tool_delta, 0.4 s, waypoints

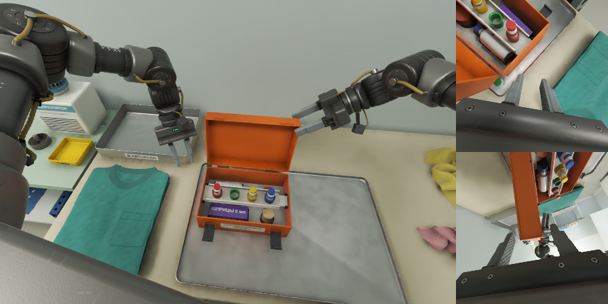R 199 432 466, -82 57 1, -11 -14 -98, 66. L -135 548 423, 20 87 -46, -92 0 -40, 31. Base. Camera 689, 0 77 64, 100 0 0

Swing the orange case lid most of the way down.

R501529500508499488478 L500500500500500500500 B500500500
